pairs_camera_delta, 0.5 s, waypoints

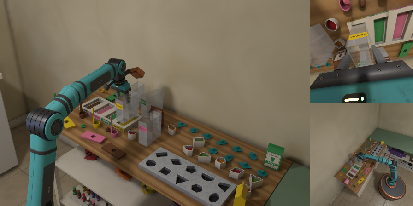R -180 -20 1875, 10 77 62, -78 -32 53, 58. Base. Camera 1103, 2 -87 -50

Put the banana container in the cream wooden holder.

position x=+2 y=+7 z=+8 rotation rx=+0.1 ry=+0.0 rz=+0.0 grip=-5 | base forward=+0 left=+0 turn_left=+0.0
